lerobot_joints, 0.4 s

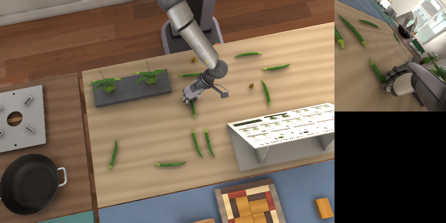R joints 104 13 40 66 -91 -76 133, 608 -176 13, 8 -4 -100, 17 -98 5, 6, tips 13 30 104, 20 50 105, 5 48 105, -8 34 53. Torso joints 710. Base. Camera 984 -310 1109, -31 3 -95, 19 98 -3
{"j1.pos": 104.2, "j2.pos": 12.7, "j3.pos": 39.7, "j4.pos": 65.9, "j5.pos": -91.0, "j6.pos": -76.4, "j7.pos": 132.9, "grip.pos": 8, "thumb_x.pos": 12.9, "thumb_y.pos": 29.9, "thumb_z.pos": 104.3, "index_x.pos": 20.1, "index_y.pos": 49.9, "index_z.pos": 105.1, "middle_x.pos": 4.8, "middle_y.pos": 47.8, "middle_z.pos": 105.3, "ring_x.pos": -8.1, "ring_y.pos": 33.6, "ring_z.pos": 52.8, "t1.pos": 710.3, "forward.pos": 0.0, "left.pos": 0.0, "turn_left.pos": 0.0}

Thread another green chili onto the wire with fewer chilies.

{"j1.pos": 108.8, "j2.pos": 16.0, "j3.pos": 40.5, "j4.pos": 70.4, "j5.pos": -92.0, "j6.pos": -77.0, "j7.pos": 129.9, "grip.pos": 0, "thumb_x.pos": 13.9, "thumb_y.pos": 44.0, "thumb_z.pos": 99.2, "index_x.pos": 19.2, "index_y.pos": 44.4, "index_z.pos": 103.3, "middle_x.pos": 4.5, "middle_y.pos": 41.0, "middle_z.pos": 102.2, "ring_x.pos": -8.1, "ring_y.pos": 33.6, "ring_z.pos": 50.1, "t1.pos": 709.4, "forward.pos": 0.0, "left.pos": 0.1, "turn_left.pos": 0.0}
